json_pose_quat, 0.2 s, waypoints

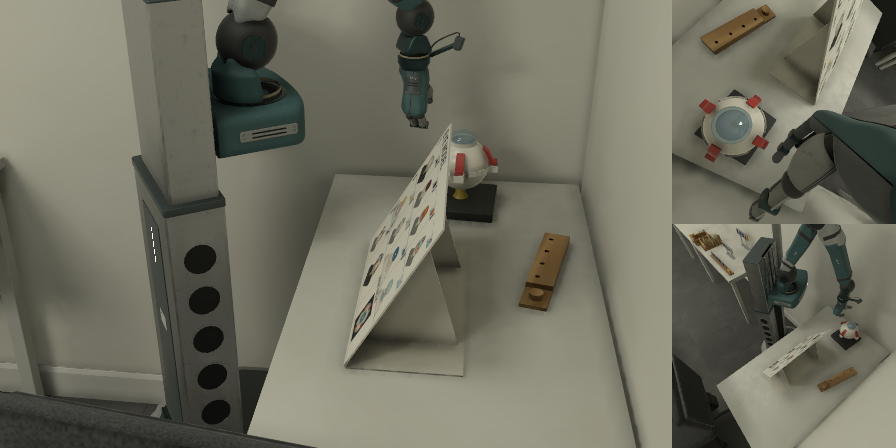R 433 -10 186, 41 44 -80, -54 -59 -60, 41, tips 15 -12 123, 21 48 121, 5 40 64. Base. Camera -426 -1558 887, 34 81 -47, 92 -40 -2
{"arm": {"position": [0.433, -0.010, 0.186], "rotation": [0.295, -0.883, 0.346, -0.115], "gripper": 0.041, "thumb": [0.015, -0.012, 0.123], "index": [0.021, 0.048, 0.121], "middle": [0.005, 0.040, 0.064]}, "base": [0.000, 0.000, 0.000]}

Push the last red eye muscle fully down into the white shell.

{"arm": {"position": [0.415, 0.004, 0.240], "rotation": [0.298, -0.890, 0.327, -0.110], "index": [0.021, 0.048, 0.122]}}
